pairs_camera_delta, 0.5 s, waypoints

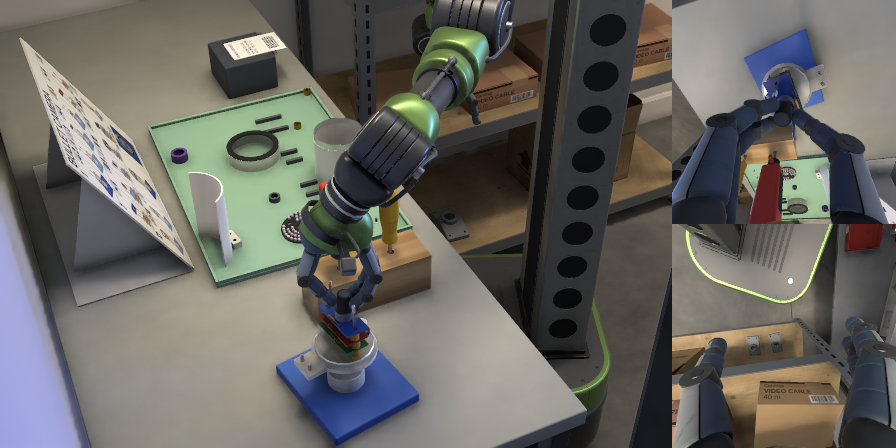R 264 -234 2238, -2 86 51, -92 19 -35, 126, tips 0 -75 146, 12 74 147, -12 74 147. L 9 93 1250, 8 77 64, -99 12 -3, 14, tips 0 17 146, 12 -14 147, -12 -14 147. Base. Camera 1902, -4 -77 -63

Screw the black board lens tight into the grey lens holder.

R: position x=+0 y=+0 z=+0 rotation rx=-0.1 ry=+0.0 rz=+0.0 index index_x=+0 index_y=+0 index_z=+0 middle middle_x=+0 middle_y=+0 middle_z=+0 | L: position x=+0 y=-1 z=-2 rotation rx=-1.9 ry=-34.7 rz=-27.9 grip=+9 thumb thumb_x=+0 thumb_y=+4 thumb_z=+0 index index_x=+0 index_y=-5 index_z=+0 middle middle_x=+0 middle_y=-6 middle_z=+0 | base forward=+0 left=+0 turn_left=+0.0
